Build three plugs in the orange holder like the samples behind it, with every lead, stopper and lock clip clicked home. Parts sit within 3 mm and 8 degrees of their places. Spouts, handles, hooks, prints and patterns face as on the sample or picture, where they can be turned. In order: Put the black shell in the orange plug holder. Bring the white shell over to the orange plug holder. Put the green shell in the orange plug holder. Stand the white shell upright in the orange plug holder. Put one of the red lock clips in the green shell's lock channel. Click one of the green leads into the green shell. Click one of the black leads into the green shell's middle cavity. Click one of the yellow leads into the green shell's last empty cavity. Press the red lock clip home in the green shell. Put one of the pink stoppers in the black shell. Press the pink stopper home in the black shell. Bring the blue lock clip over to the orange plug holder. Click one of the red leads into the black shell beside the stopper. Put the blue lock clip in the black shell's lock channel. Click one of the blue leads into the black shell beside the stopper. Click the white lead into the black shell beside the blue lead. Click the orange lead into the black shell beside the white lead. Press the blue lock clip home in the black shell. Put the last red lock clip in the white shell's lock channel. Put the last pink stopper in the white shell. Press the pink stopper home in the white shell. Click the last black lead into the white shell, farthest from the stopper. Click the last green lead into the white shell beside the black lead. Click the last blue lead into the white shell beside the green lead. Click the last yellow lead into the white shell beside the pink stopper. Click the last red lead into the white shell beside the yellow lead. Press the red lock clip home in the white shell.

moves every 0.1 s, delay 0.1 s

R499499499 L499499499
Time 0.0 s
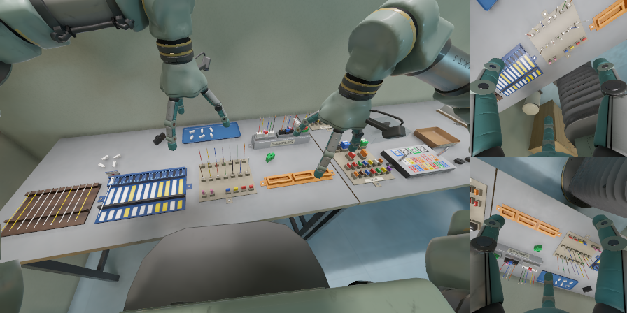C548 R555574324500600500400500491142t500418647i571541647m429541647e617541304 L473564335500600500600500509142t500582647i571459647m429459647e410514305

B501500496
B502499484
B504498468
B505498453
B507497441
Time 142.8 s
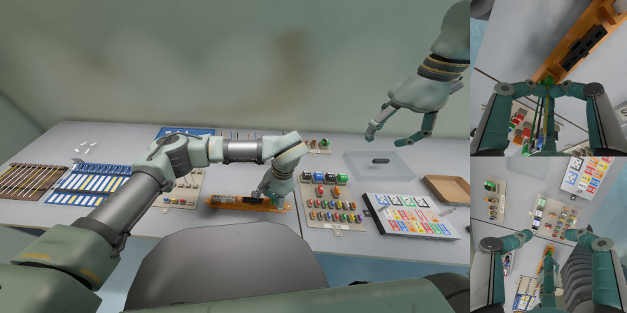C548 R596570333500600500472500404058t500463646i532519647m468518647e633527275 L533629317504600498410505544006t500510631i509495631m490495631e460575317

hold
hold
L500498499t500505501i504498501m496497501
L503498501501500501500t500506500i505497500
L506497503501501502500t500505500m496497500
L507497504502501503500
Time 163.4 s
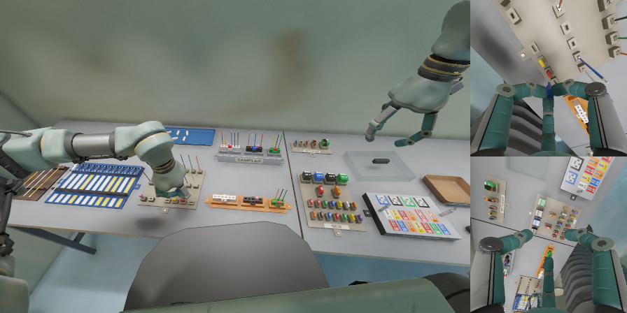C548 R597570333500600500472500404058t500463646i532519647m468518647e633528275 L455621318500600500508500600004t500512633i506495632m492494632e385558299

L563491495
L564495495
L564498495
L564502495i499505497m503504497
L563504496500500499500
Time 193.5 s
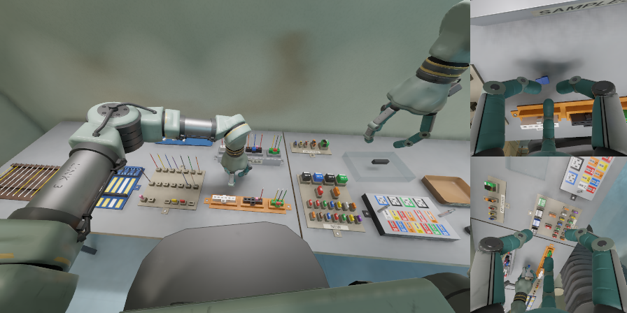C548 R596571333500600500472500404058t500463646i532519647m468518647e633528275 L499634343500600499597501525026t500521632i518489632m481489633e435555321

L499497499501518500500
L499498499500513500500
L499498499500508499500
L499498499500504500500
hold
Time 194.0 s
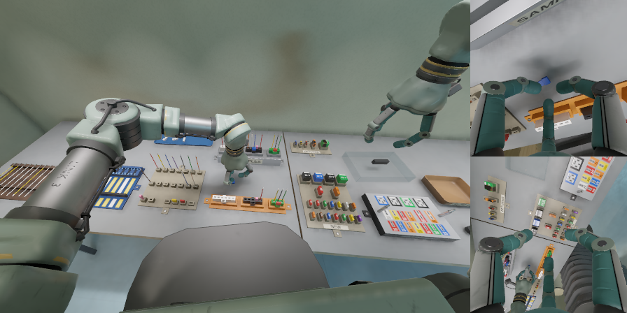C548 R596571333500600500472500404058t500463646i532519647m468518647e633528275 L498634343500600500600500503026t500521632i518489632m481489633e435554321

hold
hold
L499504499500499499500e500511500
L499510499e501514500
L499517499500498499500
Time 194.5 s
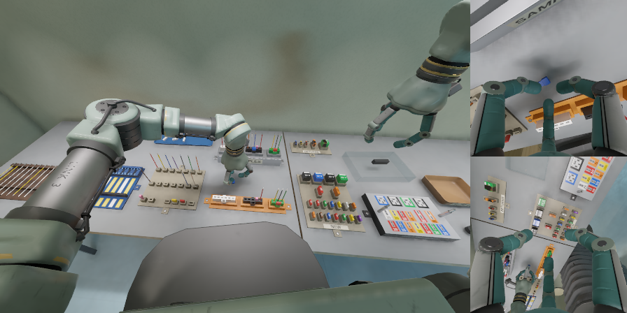C548 R596571333500600500472500404058t500463646i532519647m468518647e633528275 L498634343500600500600500502026t500521632i518489632m481489633e435554321

L499518500
L499518499
L499515498
L499510498
L499506499
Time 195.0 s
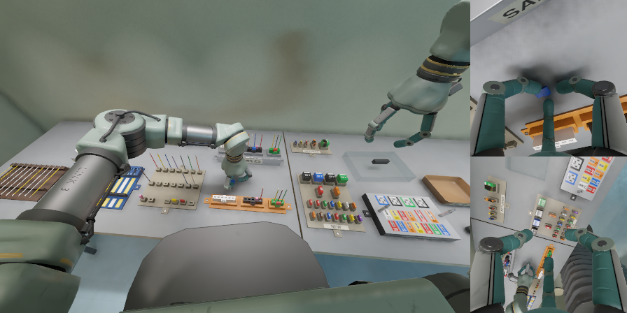C548 R596571333500600500472500404058t500463646i532519647m468518647e633528275 L498642343500600500600500503026t500521632i518489632m481489633e435560320

hold
hold
hold
Lt500495500i496503500m504502500
hold
hold
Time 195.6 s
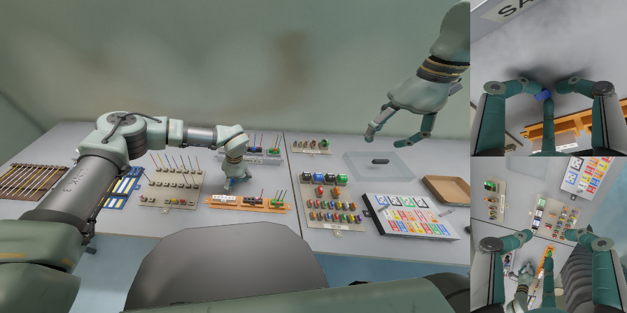C548 R596571333500600500472500404058t500463646i532519647m468518647e633528275 L498643343500600500600500503023t500519632i516490632m483490632e435562320

Lt500497500i496502500m504502500
Lt500497500i500500501m500500501
Lt500497500
Lt500496500i501499500
Lt500496501
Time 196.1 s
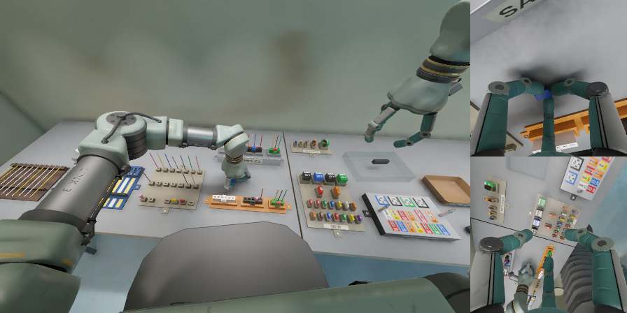C548 R596571333500600500472500404058t500463646i532519647m468518647e633528275 L498643344500600500600500503016t500514632i514492633m485491633e435561321

Lt500496501
Lt500496500
Lt500495500
Lt500495500
Lt500499500i499500500m501500500
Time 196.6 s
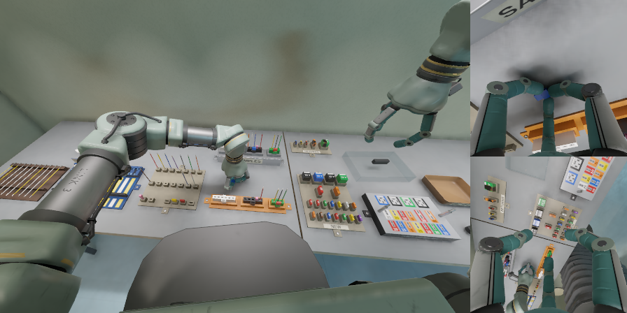C548 R596571333500600500472500404058t500463646i532519647m468518647e633528275 L498643343500600500600500503012t500508633i515491633m485491633e435561320

Lt500500499i496502498m504502498
Lt500499497i493504496m507504496
Lt500497496i493504495m507504495
Lt500497497
hold
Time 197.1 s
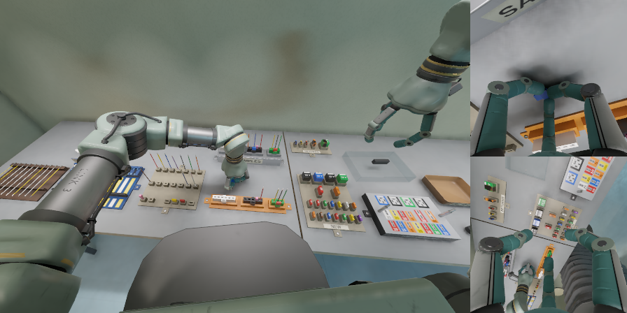C548 R596571333500600500472500404058t500463646i532519647m468518647e633528275 L498644343500600500600500503010t500506631i515493632m485492632e435562320

Lt500498499
hold
hold
L500496499m508503496
L500492499i492502496
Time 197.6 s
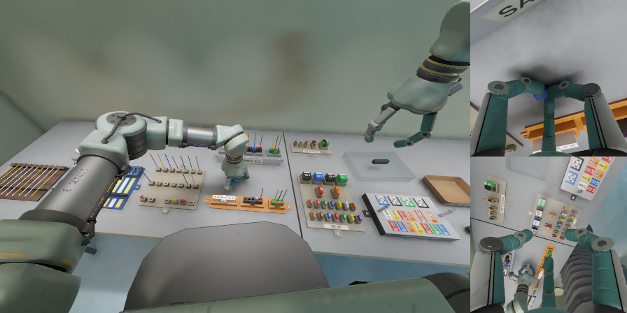C548 R596571333500600500472500404058t500463646i532519647m468518647e633528275 L498644343500600500600500503010t500506631i515493632m485493632e435562320

L500489499
L499486498
L499481498
L499472499
L499459499m508502495
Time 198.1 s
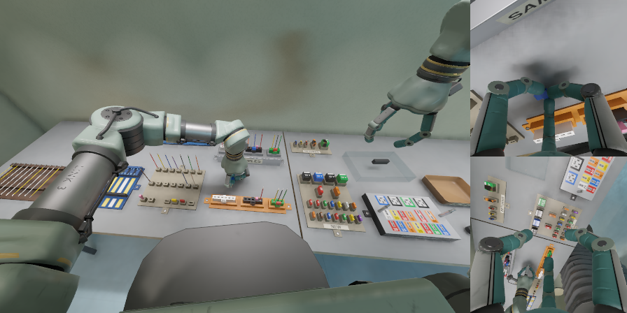C548 R596571333500600500472500404058t500463646i532519647m468518647e633528275 L498638343501600500600499503010t500506631i515493632m485493632e435558321

L499447499
L499439499
L499437499t500498499
L499437498
L499438499
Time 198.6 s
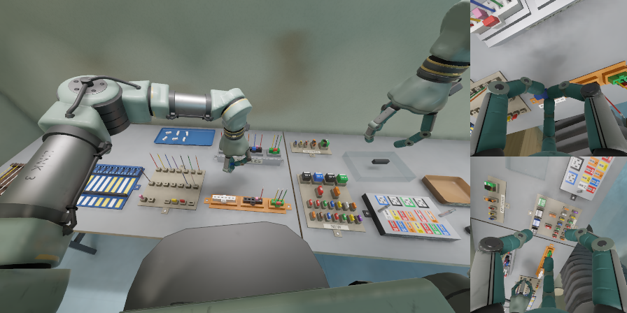C548 R596571333500600500472500404058t500463646i532519647m468518647e633528275 L498610343501600500600499503010t500506631i515493632m485493632e433539319

L499444499
L499452499
L500465498
L500476499
L499488499
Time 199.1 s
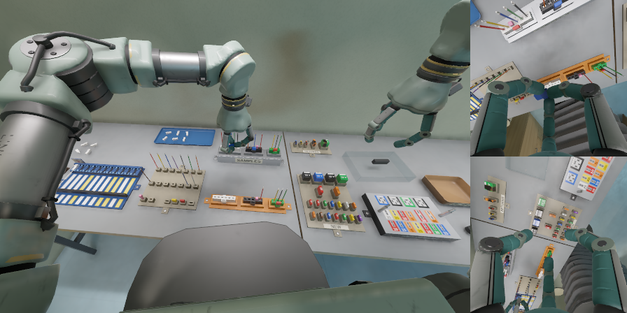C548 R596571333500600500472500404058t500463646i532519647m468518647e633528275 L498591343501600500600499503010t500506631i515493632m485493632e433527317

hold
Lt500499500
Li491502495
Lm509502495
hold
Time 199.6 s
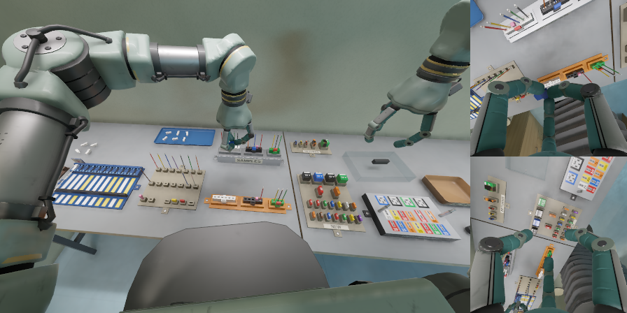C548 R596571333500600500472500404058t500463646i532519647m468518647e633528275 L498590343501600500600499503010t500506631i515493632m485493632e433525316

hold
hold
hold
L498499498
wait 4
B495498498
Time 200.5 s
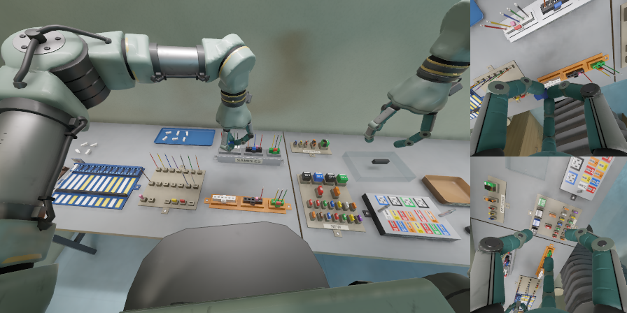C548 R596571333500600500472500404058t500463646i532519647m468518647e633528275 L498590343501600500600500503010t500506631i515493632m485493632e433525316

B486495496
B475491493
L502496494 B465488490
B456485488
B448482486
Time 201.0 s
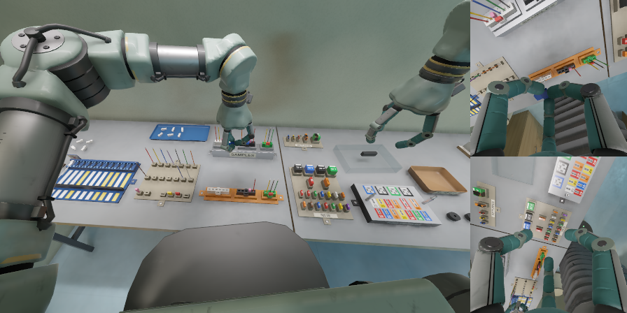C549 R597571332500600500472500404058t500463646i532519647m468518647e633528276 L499590342501600500600499503010t500506631i515493632m485493632e432525317

B443480484
Li491501495 B439479482
Lm509502494 B437478482
B436478482
Lt500499500 B438479482
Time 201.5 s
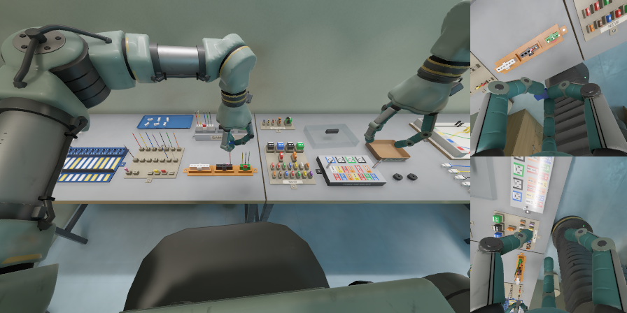C548 R596571333500600500472500404058t500463646i532519647m468518647e631528279 L498590343500600500600500503010t500506631i515493632m485493632e431525319

B441480483
B445481485
B452483486
B460486488
B469489491
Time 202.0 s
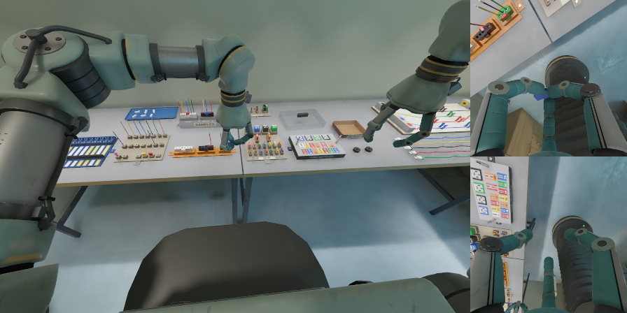C548 R596571334500600500472500404058t500463646i532519647m468518647e631528280 L498590344500600500600500503010t500506632i515493632m485493632e431525319

B478493494
B489496497
hold
hold
hold
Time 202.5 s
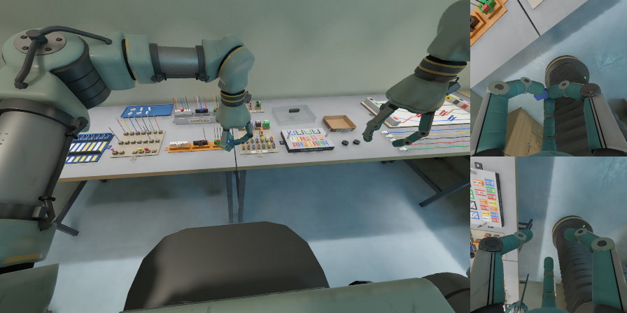C548 R596571334500600500472500404058t500463646i532519647m468518647e632528277 L498590344501600500600499503010t500506632i515493632m485493632e432525317

hold
hold
hold
hold
hold
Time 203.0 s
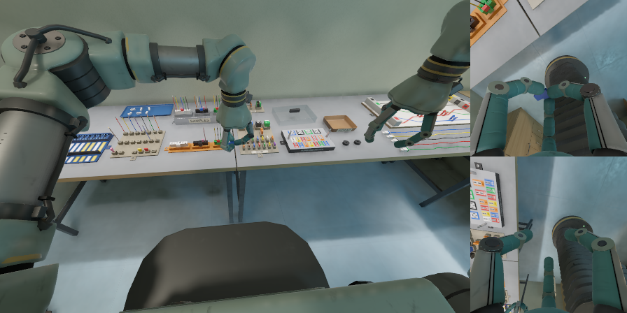C548 R596571333500600500472500404058t500463646i532519647m468518647e633528275 L498590343500600500600500503010t500506632i515493632m485493632e433525316

hold
hold
hold
hold
hold
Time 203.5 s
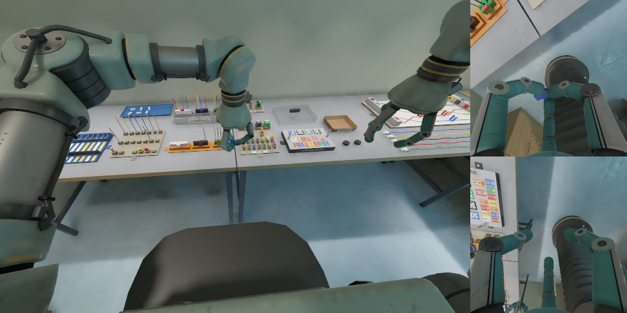C548 R596571333500600500472500404058t500463646i532519647m468518647e633528275 L498590343500600500600500503010t500506632i515493632m485493632e433525316

L500500499m510501494
L502502499500502499500
L505504498500503498500e505501501
L509505497500504497500e506501501
L512506496500505497500e508501501
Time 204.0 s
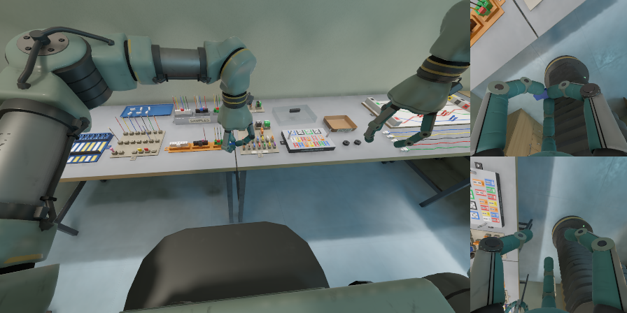C548 R596571333500600500472500404058t500463646i532519647m468518647e633528275 L500591343502600500600498501010t500506632i515493632m486492632e433525316

L515508495500506496500e510503502
L518510494500506495500e511503502
L522510493500507494500e513502502
L526509492500507493500e515502502
L530507491499507491500t501500500e517500501
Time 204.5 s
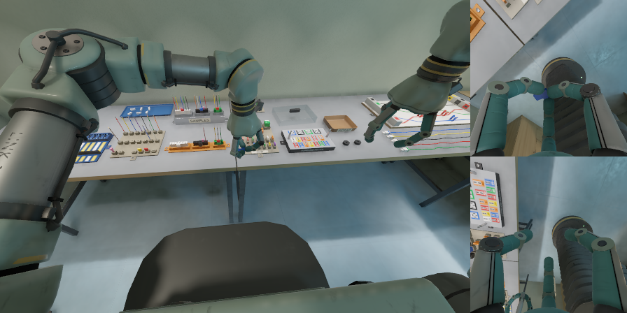C548 R596571333500600500472500404058t500463646i532519647m468518647e633528275 L508596341509600499599491491010t500506632i515493632m486492632e437526317

L534505489499507489500e517499500
L537501489498505487500m509502494e517497499
L538496489498503486500e516494498
L536489492498500485500e513491497
L533484495498496483500e508489496
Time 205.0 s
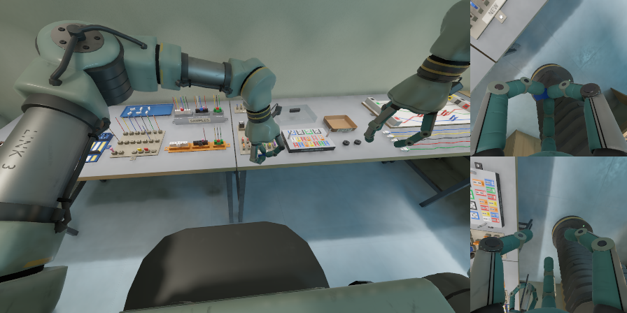C548 R596571333500600500472500404058t500463646i532519647m468518647e633528275 L525597337526596495595473484010t500507632i515493632m485492632e444524316

L527480500497493482500e503486495
L520479504498490482500i490501495e498484494
L513477510499487482500e493484494
L506479513500484483500e489484493
L501480515500484484500e489483492
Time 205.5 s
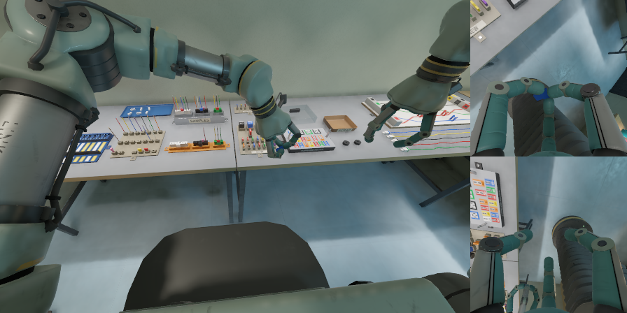C548 R596571333500600500472500404058t500463646i532519647m468518647e633528275 L537588339552585498585448498010t500507632i515493632m485492632e445516314

L497484514501485486500i490501494e493481490
L495488513501486488500e497480489
L493491512501487490500m509502495e500482490
L492492512502489491500e501485492
L491493511502489492500e500489493
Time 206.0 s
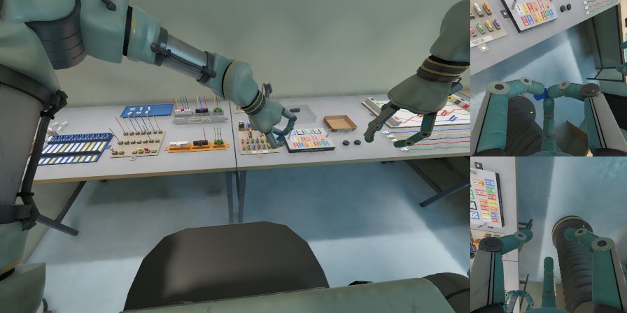C548 R596571333500600500472500404058t500463646i532519647m468518647e633528275 L536582346567574513572432515010t500507632i515493632m485492632e442506309

L490494511502489493500e499493495
L489496511502489493500e497496497
L489496512503489493500
L487497513503488493500
L485498513503487492500
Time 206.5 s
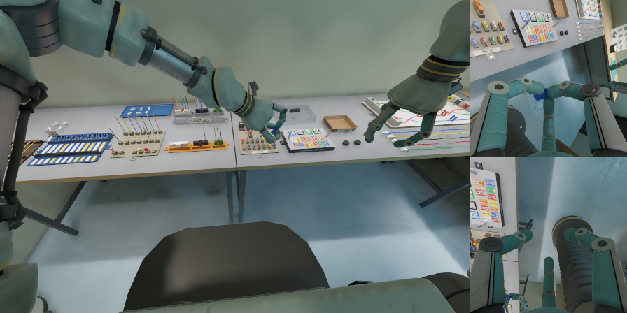C548 R596571333500600500472500404058t500463646i532519647m468518647e633528275 L532580353571565528560424524010t500507632i515493632m485492632e440502306

L481500514504485491500e475517508
L478501516505483491500e466529512
L475504517505482492500e460540515
L473506516505483493500e459548515
L473506514505484493500e462555514
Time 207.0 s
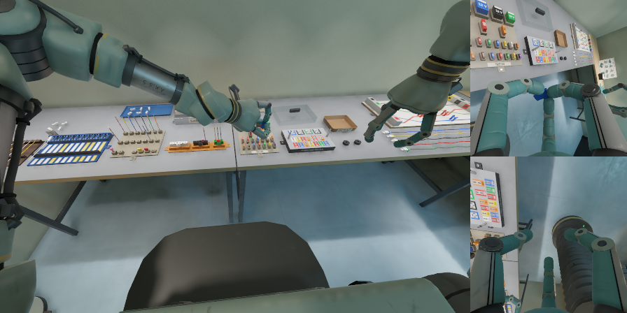C548 R596571333500600500472500404058t500463646i532519647m468518647e633528275 L523580361569553549543415531010t500507632i515493632m485492632e428510309

L473508513506484493500e464559511
L472509512506483494500e468561508
L470511512507483494500e473564505
L468511511507482494500e475561501
L467513509508483494500e480560498
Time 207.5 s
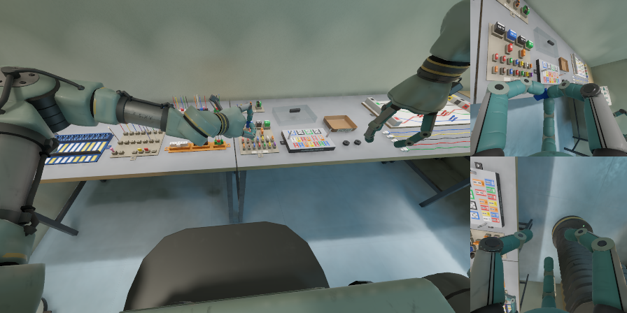C548 R597571333500600500472500404058t500463646i532519647m468518647e633528275 L510585368558541570526409532010t500507632i515493632m485492632e411536313

L466514507508483495500e484558495
L465515506507483496500e485557492
L465517504507483496500e488554490
L465517502507484497500e490550488
L465518500508484497500e491545487
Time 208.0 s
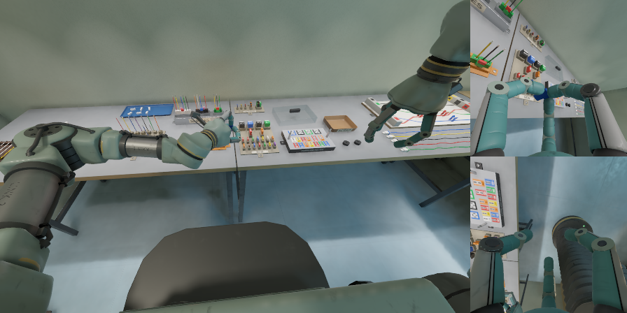C548 R597571333500600500472500404058t500463646i532519647m468518647e633528275 L494592372539529587511404527010t500507632i515492632m485492632e403562311

L464518499507484498500e492543485
L464519497507484498500e493540484
L464518495507484498500e494536484
L465518492507485499500e494532484
L466517491507486499500e495528485
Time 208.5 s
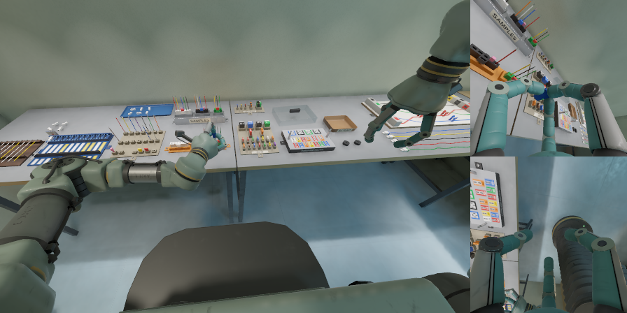C548 R597571333500600500472500404058t500463646i532519647m468518647e633528275 L477601371517518597503402518010t500507632i515492632m485492632e399581304

L469516490506487499500e495524486
L472514490505489499500e497520487
L476511491504490500500e497516489
L479509492504492500500e498512491
L484507493503493500500e499510493
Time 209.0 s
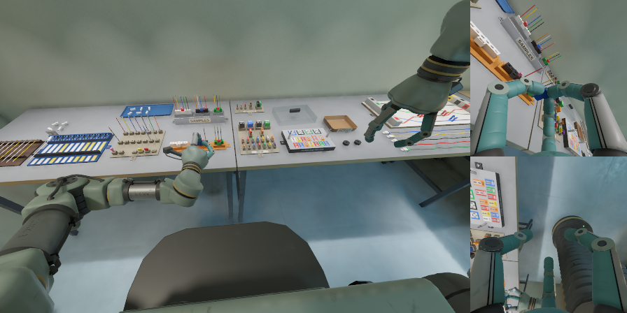C548 R597571333500600500472500404058t500463646i532519647m468518647e633528275 L464607367499510600499400510010t500507632i515492632m485492632e396592297

L488505494502495500500e499507495
L492503495501496500500
hold
L498499498
L499498499
